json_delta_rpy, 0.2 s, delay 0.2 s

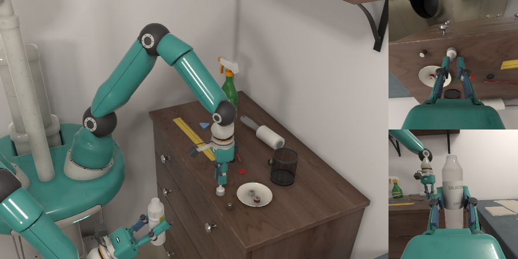R 500 234 125, 0 91 42, 100 0 -1, 37. L 350 490 62, -1 0 -100, -99 14 0, 16. Camera 1227 1 899, -76 35 -55, 42 91 0

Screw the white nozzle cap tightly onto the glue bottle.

{"right": {"grip": 0.31}, "left": {"grip": 0.50}}
